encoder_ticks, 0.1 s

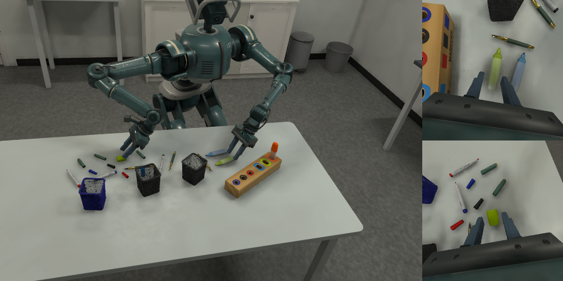R joints 97 103 -119 128 -133 104 136, 219 -546 43, -20 -61 -76, -95 31 0, 40. L joints 86 0 -100 68 107 -53 147, 473 -163 42, -5 -49 -87, -100 9 1, 38. Torso joints 251. Base. Camera 1286 -1033 1045, -58 53 -62, 61 79 9
3157,3222,691,3508,535,3227,3600,40,3026,2043,906,2821,3260,1442,3718,38,251,0,0,2048

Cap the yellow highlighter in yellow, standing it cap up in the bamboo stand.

3136,3218,670,3481,516,3183,3607,40,3005,2024,897,2806,3245,1459,3723,38,251,0,0,2048
